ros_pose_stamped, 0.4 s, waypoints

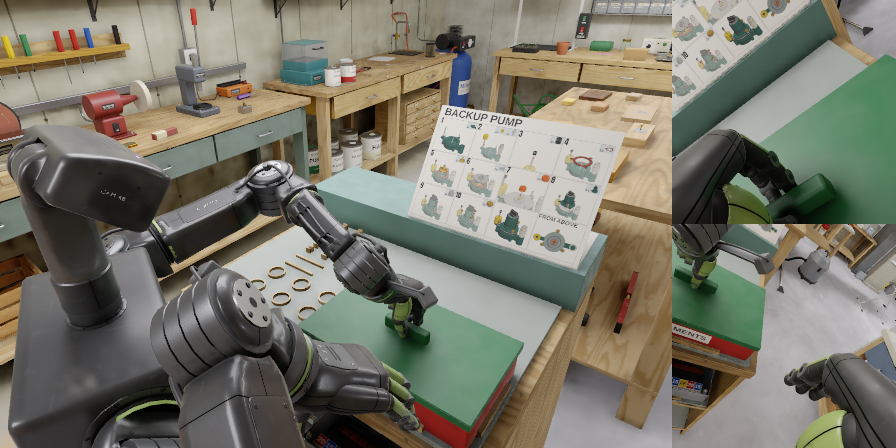R 214 -259 1125, 0 0 -100, 100 0 0, 96, tips 15 -12 123, 21 106 124, 4 106 125, -13 107 122, -28 104 102. L 478 -34 962, 6 -1 -100, -92 -38 -5, 9, tips 14 -35 124, 23 -59 126, 5 -60 124, -10 -42 56, -22 -41 51. Base. Camera 72 -526 1531, 41 77 -48, 87 -49 -3
right_pose: {position: {x: 0.2141, y: -0.2594, z: 1.1248}, orientation: {x: 0.707, y: 0.707, z: 0.001, w: 0.001}}
right_gripper: {position: 0.0960}
right_thumb: {thumb_x: 0.0149, thumb_y: -0.0120, thumb_z: 0.1231}
right_index: {index_x: 0.0211, index_y: 0.1057, index_z: 0.1242}
right_middle: {middle_x: 0.0039, middle_y: 0.1063, middle_z: 0.1253}
right_ring: {ring_x: -0.0125, ring_y: 0.1067, ring_z: 0.1216}
right_little: {little_x: -0.0282, little_y: 0.1044, little_z: 0.1022}
left_pose: {position: {x: 0.4776, y: -0.0336, z: 0.9620}, orientation: {x: -0.829, y: 0.558, z: -0.030, w: 0.012}}
left_gripper: {position: 0.0095}
left_thumb: {thumb_x: 0.0142, thumb_y: -0.0348, thumb_z: 0.1239}
left_index: {index_x: 0.0234, index_y: -0.0590, index_z: 0.1255}
left_middle: {middle_x: 0.0046, middle_y: -0.0596, middle_z: 0.1239}
left_ring: {ring_x: -0.0099, ring_y: -0.0420, ring_z: 0.0562}
left_little: {little_x: -0.0221, little_y: -0.0415, little_z: 0.0509}
base: {forward: 0.0000, left: 0.0000, turn_left: 0.000}

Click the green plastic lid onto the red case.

right_pose: {position: {x: 0.2176, y: -0.2598, z: 1.1242}, orientation: {x: 0.707, y: 0.707, z: 0.000, w: 0.000}}
left_pose: {position: {x: 0.4772, y: -0.0340, z: 0.9627}, orientation: {x: -0.828, y: 0.560, z: -0.019, w: 0.009}}
left_gripper: {position: 0.0000}
left_thumb: {thumb_x: 0.0192, thumb_y: -0.0678, thumb_z: 0.1082}
left_index: {index_x: 0.0203, index_y: -0.0401, index_z: 0.1176}
left_middle: {middle_x: 0.0050, middle_y: -0.0450, middle_z: 0.1173}
left_ring: {ring_x: -0.0100, ring_y: -0.0422, ring_z: 0.0560}
left_little: {little_x: -0.0216, little_y: -0.0411, little_z: 0.0517}
base: {forward: 0.0000, left: -0.0002, turn_left: 0.000}
